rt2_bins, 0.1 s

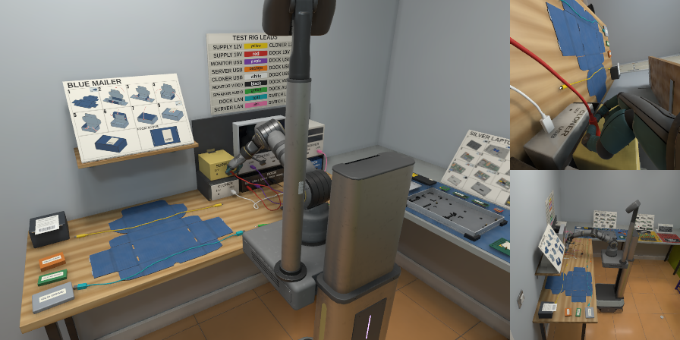R 640 -3 122, 51 4 -86, -8 100 0, 1, tips 16 30 89, 16 48 91, 5 38 52. Base. Camera -638 595 753, 80 -45 -40, -50 -87 -1

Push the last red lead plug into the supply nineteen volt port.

0 129 128 128 127 128 131 254 128 128 128 128 128 128 128 128 128 128 128 128
